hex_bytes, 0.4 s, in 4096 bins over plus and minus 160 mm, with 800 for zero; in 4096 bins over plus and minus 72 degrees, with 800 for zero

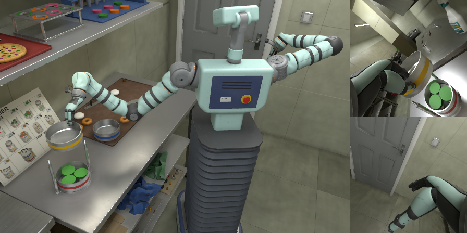R 629 715 1701, -29 94 19, 56 0 83, 81, tips 13 -10 103, 18 89 104, 3 90 105. L -428 765 1015, -4 95 -30, 14 30 94, 0, tips 13 -37 104, 18 -46 105, 3 -46 105. Base. Camera 1884, 2 57 82, 100 -4 0

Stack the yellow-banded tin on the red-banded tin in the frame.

8007FC7FD8008008000008008008008008008008008008007BB70690B7F97E47AAFFF800800800800800800800800800800800800
